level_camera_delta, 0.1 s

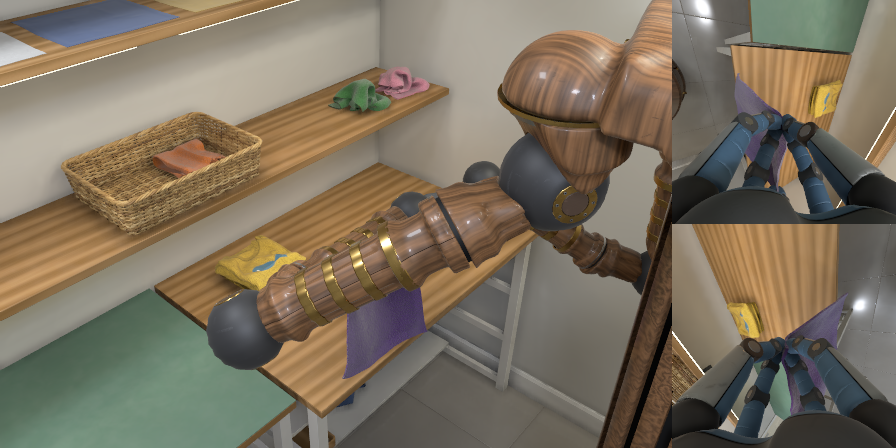R 162 893 1255, -42 82 39, -24 32 -92, 2, tips 0 -10 180, 10 4 179, 0 12 181, -11 -2 183. L 9 875 1092, -39 84 37, -92 -36 -16, 0, tips 0 6 182, 12 -4 178, 2 -13 183, -11 -3 181. Base. Camera 1196, -2 55 83, 100 3 0

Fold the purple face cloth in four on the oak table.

R508500492500494494498t500535475i456496462m501451458r550502455 L507507491497502498500t500463473i459504466m498554455r548502457 B500500500
